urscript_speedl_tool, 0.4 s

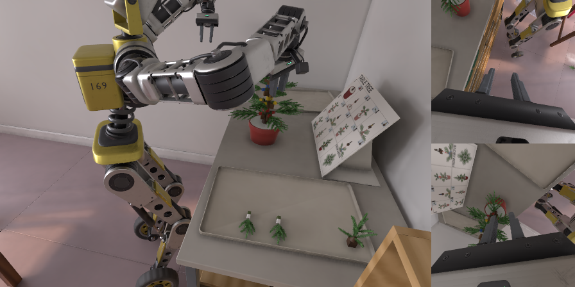R 190 282 712, 7 94 33, -82 25 -51, 25. L -46 266 1332, -6 87 -50, -99 -1 12, 36. Base. Camera 1376, 1 56 83, 100 -1 0

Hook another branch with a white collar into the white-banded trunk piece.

speedl(in_tool([0.101, 0.066, 0.005, -0.02, -0.10, 1.37]), a=5) # right
rq_move(197) # right
speedl(in_tool([0.000, 0.000, 0.000, 0.00, 0.00, 0.00]), a=5) # left
rq_move(171) # left
set_base([0.000, 0.000, 0.000])
